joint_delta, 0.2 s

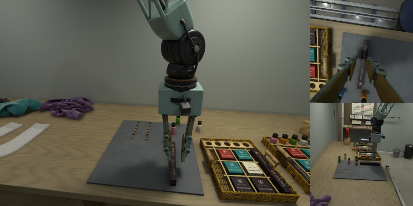R joints 56 36 110 -2 33 125, 432 -609 83, 0 -3 -100, 0 100 -3, 33. Torso joints 59. Base. Camera 7 -571 442, 92 9 -39, 10 -99 2

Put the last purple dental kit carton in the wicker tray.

R500503495513517491500
